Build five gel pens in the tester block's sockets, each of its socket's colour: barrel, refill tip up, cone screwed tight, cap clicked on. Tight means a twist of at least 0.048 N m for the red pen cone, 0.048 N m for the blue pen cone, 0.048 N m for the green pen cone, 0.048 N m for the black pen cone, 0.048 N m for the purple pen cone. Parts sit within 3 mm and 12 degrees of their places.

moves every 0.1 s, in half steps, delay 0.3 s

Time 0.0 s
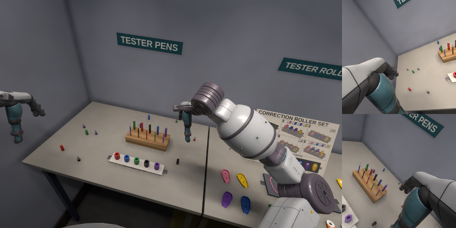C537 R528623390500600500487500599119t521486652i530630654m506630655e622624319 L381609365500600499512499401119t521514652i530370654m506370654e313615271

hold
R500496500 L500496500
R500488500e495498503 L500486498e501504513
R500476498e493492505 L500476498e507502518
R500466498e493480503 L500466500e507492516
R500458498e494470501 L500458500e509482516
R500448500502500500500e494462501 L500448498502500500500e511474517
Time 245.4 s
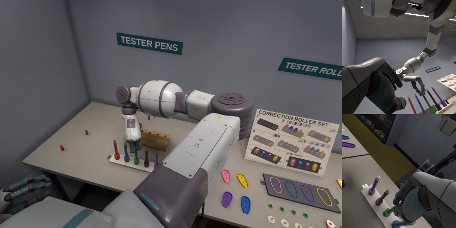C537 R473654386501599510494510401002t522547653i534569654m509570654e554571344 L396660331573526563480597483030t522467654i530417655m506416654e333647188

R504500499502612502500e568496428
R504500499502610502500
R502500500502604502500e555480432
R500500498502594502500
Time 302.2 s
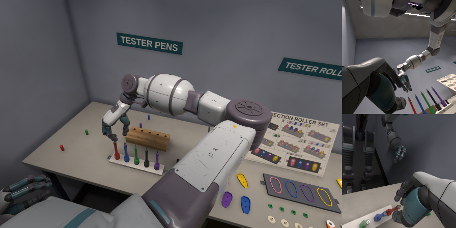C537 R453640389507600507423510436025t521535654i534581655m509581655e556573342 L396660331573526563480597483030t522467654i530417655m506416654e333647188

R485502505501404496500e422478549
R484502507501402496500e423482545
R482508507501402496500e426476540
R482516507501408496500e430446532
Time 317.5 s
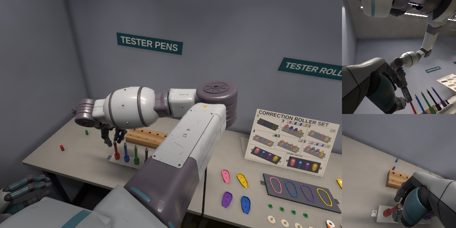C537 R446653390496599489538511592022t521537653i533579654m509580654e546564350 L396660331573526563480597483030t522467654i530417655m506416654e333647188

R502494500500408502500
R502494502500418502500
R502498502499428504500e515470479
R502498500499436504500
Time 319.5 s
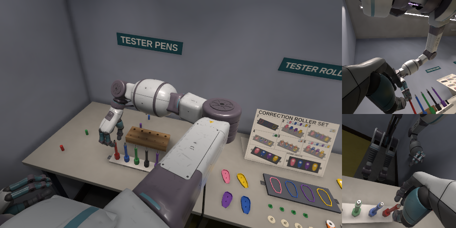C537 R446652392502599510458510410022t521537653i533579654m509580654e542580352 L396660331573526563480597483030t522467654i530417655m506416654e333647188

R498504500501404496500t500503500i500497500m500497500
R498506500501428496500t500504500e464488517
R500502500501458496500t500504500i500496500m500496500
R502500500501484496500t500504500i500496500m500496500
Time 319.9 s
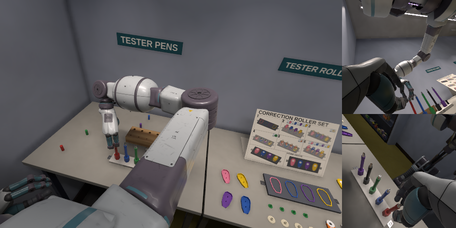C537 R446654392494599509536511407022t521537653i533579654m509579654e529575360 L396660331573526563480597483030t522467654i530417655m506416654e333647188

Rt500504500i500496500
Rt500504500i500496500m500496500
Rt500504500i500496500m500496500
Rt500504500i500496500m500496500
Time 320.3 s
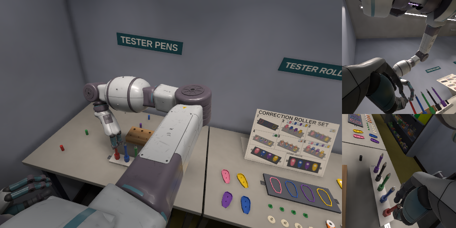C537 R446654392494599508553510416011t522542653i533574654m509574654e526574361 L396660331573526563480597483030t522467654i530417655m506416654e333647188

Rt500499500i500495500m500496500
Rt500502499i500499500m500500499
R500500500500516500500t501509497i499498499m500498499
R500500500500540500500t501517495i499496498m500496498
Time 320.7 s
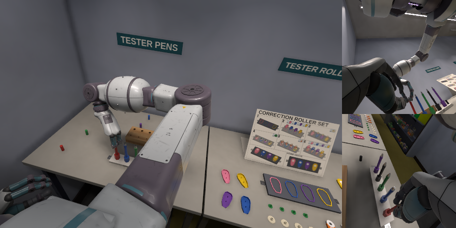C537 R446654392494599508553510416006t522544654i534570655m509571655e526574361 L396660331573526563480597483030t522467654i530417655m506416654e333647188

R502502500500570500500t501517494i499494497m500494497e529512488
R502502500500596500500t501515495i499493497m499493497e545510479
R502500500500608502500
R504500499500612502500e574512458
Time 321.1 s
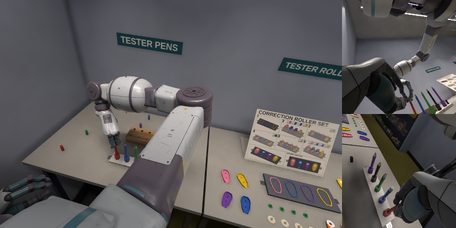C537 R446654392498599510526510404002t521548652i534570654m509571654e529575360 L396660331573526563480597483030t522467654i530417655m506416654e333647188

R504502499500614502500m500493497e580502451
R502500500502614502500e580494447
R502500498502608502500
R502500498502602502500e568480447
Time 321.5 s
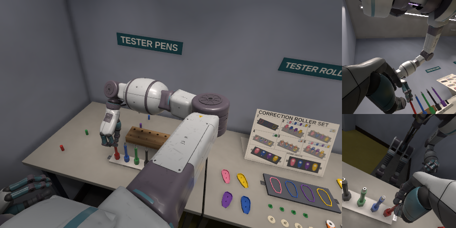C537 R447654392507599509446511417001t521548652i534570654m508570654e543577352 L396659331573526563480597483030t522467654i530417655m506416654e333647188

R500500498501594504500e557466451
R500500498501584504500
R500500498502576502500e531456468
R500500498502570502500
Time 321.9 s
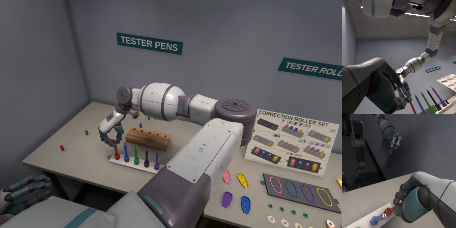C537 R447654391511599502403511478001t521548652i534570654m509570654e557572342 L396659331573526563480597483030t522467654i530417655m506416654e333647189

R500500498502564502500
R500500498502560500500e504452489
R500500498502558500500e506480491
R498500500502560500500e521538488
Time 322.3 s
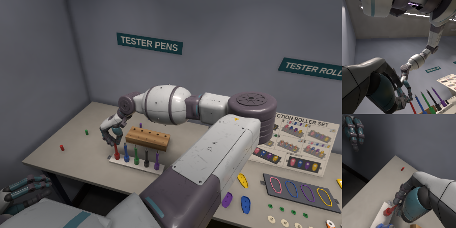C537 R447654391510599496406511532001t521548652i534570654m509570654e561563337 L396660331573526563480597483030t522467654i530417655m506416654e333647188

R498500500500566500500e522576490
R500500500500570500500
R500498500502574498500
R498500500502580498500
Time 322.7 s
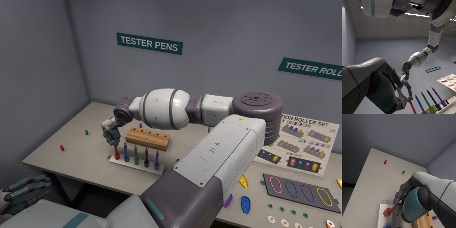C537 R447654390507599491430511571001t521548652i534570654m509570654e564568335 L396660331573526563480597483030t522467654i530417655m506416654e333647188

R496500499500584498500e464520535
R498500500500592498500
R498500502500602498500e433516558
R498500502500608498500e419516563
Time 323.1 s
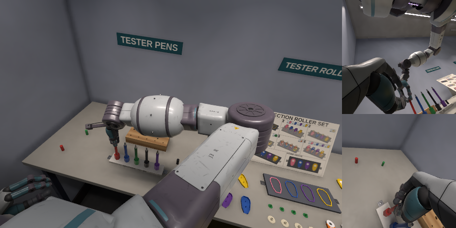C537 R446654390501599489482511598001t521548652i534570654m509570654e560574339 L396660331573526563480597483030t522467654i530417655m506416654e333647188

R496500501499610496500e414524562
R496500499499598496500e417502554
R498500500499576496500t503513496i498493498m500494498e427454544
R500500498499546496500t501506498i499497499m500497499e449444528
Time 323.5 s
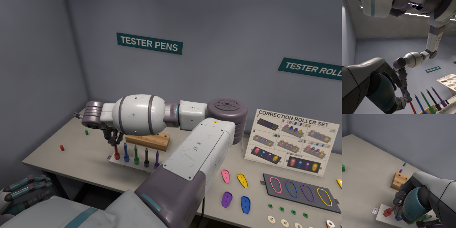C537 R446654391492599491557512581001t521548652i534570654m509570654e545578351 L396659331573526563480597483030t522467654i530417655m506416654e333647188

Rt499500500i500500499m500500499
Rt499499500i500500499m500500499
Ri500501500m500501500
Rt500500499m500501500
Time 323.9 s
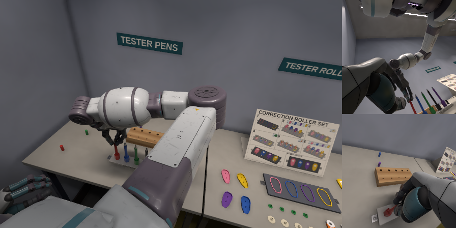C537 R445654391491599495583511554003t522547653i534571654m509570654e536571356 L396659331573526563480597483030t522467654i530417655m506416654e333647188

Rt500499499i500502500m500502500
Rt500494500i500505500m500506500
R500500500t500491501i500508500m500509500
Ri499508500m500509500
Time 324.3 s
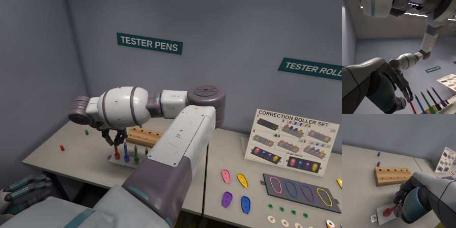C537 R446654391491599494583511555006t521546652i534572654m509572654e535571357 L396660331573526563480597483030t522467654i530417655m506416654e333647188

Ri499504501m500504501
Ri500500501m500499500
Ri500498500m500498500
R500500500500486500500
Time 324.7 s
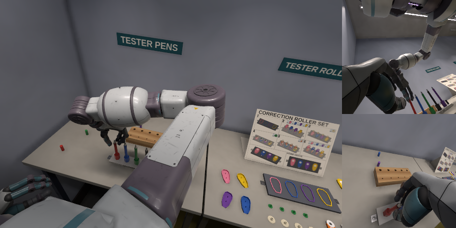C537 R446654391491599494583511555023t521538653i534581654m509582654e535571357 L396660331573526563480597483030t522467654i530417655m506416654e333647188

R500498500500464500500
R500494500500434500500e542472474
R502492498500406502500
R502492498500392502500e581472443
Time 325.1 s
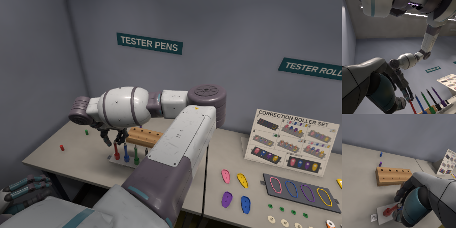C537 R445654391492599493576511565022t521537653i534579654m509580654e537570355 L396660331573526563480597483030t522467654i530417655m506416654e333647188

R504494499500390502500e582476437
R502492498502396502500
R502494500502406502500e560486447
R502498500499414504500
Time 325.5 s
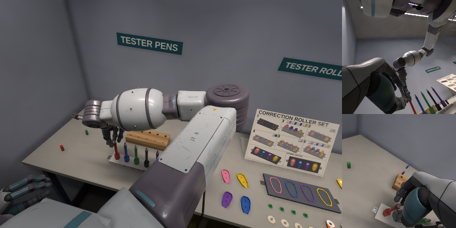C537 R446653390500599488510512599022t521537653i534579654m509580654e552564345 L396659331573526563480597483030t522467654i530417655m506416654e333647188

R502496502499422504500e531480468
R502498500499432504500e510464482
R502496502500436502500
R500496502500438502500
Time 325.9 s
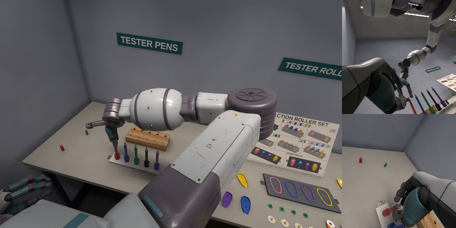C537 R446652390507599491447511584022t521537653i534579654m509580654e561560337 L396660331573526563480597483030t522467654i530417655m506416654e333647188

R500500502498440502500
R502500502498442502500e499510504
R500500500498442502500e498520508
R500500500500438502500e493534513
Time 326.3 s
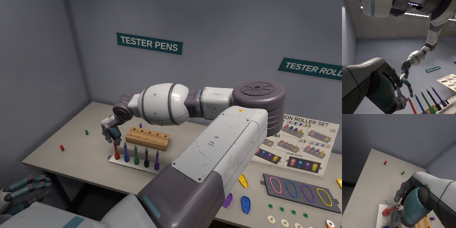C537 R447651391510599495415511551022t521537653i534579654m509580654e561556336 L396660331573526563480597483030t522467654i530417655m506416654e333647188

R500502500498432502500
R500498502498428500500
R498506500498422500500e471552533
R498504502498410500500
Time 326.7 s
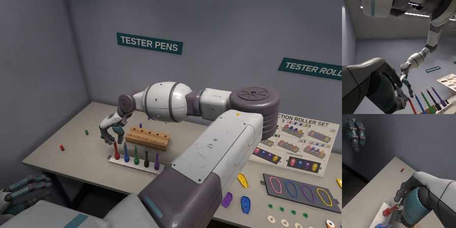C537 R447651391510599500401510506022t521537653i534579654m509580654e560563338 L396659331573526563480597483030t522467654i530417655m506416654e333647188

R498504502498400498500e440534551
R498504502498394498500e427520556
R498504502498388498500e421512555
R498506502498386498500e418506552
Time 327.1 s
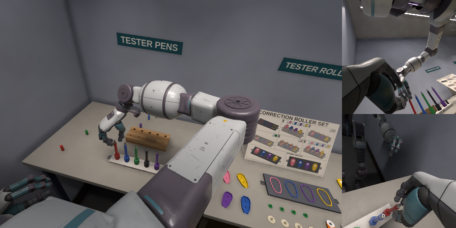C537 R447652391508599506418510443022t521537653i534579654m509580654e552573346 L396660331573526563480597483030t522467654i530417655m506416654e333647188

R498506500501388496500e421498547
R498506500501388496500e426490540
R498506500501394496500t500502500i500498500m500499500
R498504500501416496500t500504500i500496500m500496500e455486521
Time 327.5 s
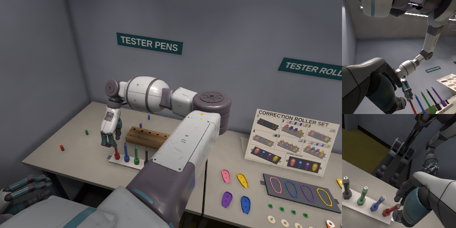C537 R446653392499599511488510401022t521537653i534579654m509580654e536575356 L396660331573526563480597483030t522467654i530417655m506416654e333647188

R498504500501442496500t500504500i500496500
R500500500501470496500t500504500i500495500m500496500
Rt500504500i500495500m500496500
Rt500504500i500495500m500496500
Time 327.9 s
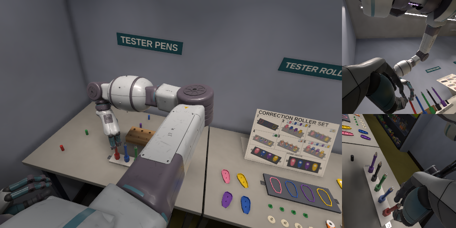C537 R446654392493599509550511414015t521540653i534576654m509577654e527573361 L396660331573526563480597483030t522467654i530417655m506416654e333647188

Rt500504500i500495500m500496500
R500502500500508500500t500499500i500495500m500496500
R500502500500528500500i500500499m500496501
R502502500500554500500i500501500m500496501e520508490
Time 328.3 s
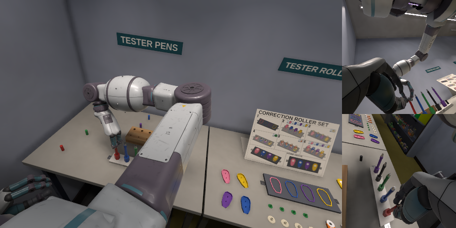C537 R446654392494599508553510416007t521544653i534570655m509572654e526572361 L396660331573526563480597483030t522467654i530417655m506416654e333647188

R504502501500584500500m500498500
R504500501500604500500t501506498i499496499m500499498e555512473
R502502500500612502500t501512497i498492498m500496497e569508465
R502498500500614502500t502517495i498490497m500493496
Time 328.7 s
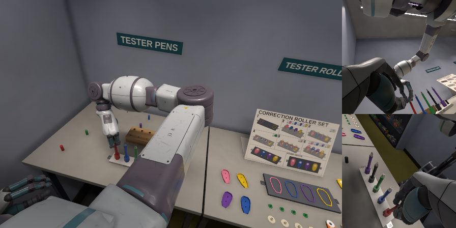C537 R446654392499599510517511402007t521542653i534570655m509569655e530574359 L396659331573526563480597483030t522467654i530417655m506416654e333647188

R502500498500614502500e580502449
R502498500502612502500
R504498501502606502500m499493497e573478446
R502500498501600504500
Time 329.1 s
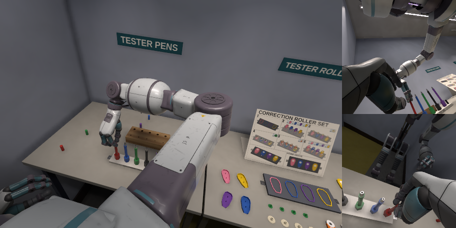C537 R446654391508599508437511423002t521546653i534568655m509568654e545575351 L396659331573526563480597483030t522467654i530417655m506416654e333647188

R502498498502588502500e550462457
R502498498502576502500
R500498500502572502500e522446472
R500498498502566502500
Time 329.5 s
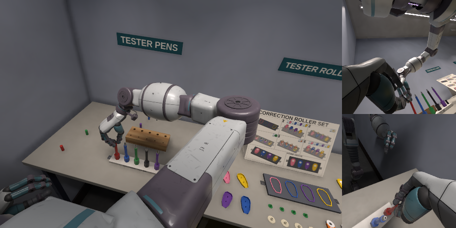C537 R447654391511599501402511486001t521546652i534568655m509568654e557569341 L396660331573526563480597483030t522467654i530417655m506416654e333647188

R500498498502560502500
R500502498502556500500
R500498500502556500500e499474494
R500498500502558500500
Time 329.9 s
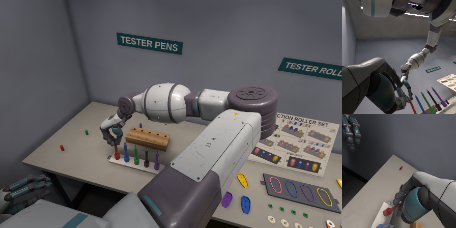C537 R447654391510599495407511535001t521546652i534568655m509568654e560558337 L396660331573526563480597483030t522467654i530417655m506416654e333647188

R500500498502560500500
R500500498502560500500
R498500500502562498500
R498500500500572498500e481518523
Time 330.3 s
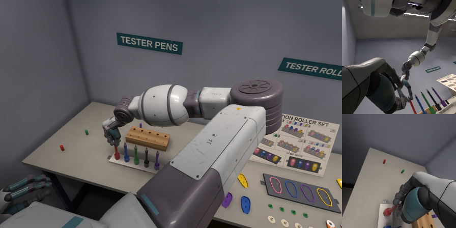C537 R447654390507599492431511571001t521546652i534568655m509568654e560555336 L396660331573526563480597483030t522467654i530417655m506416654e333647188

R498500500500582498500
R498498500500590498500e455512542
R496498499500598498500e438508552
R498500500500606498500e422512559
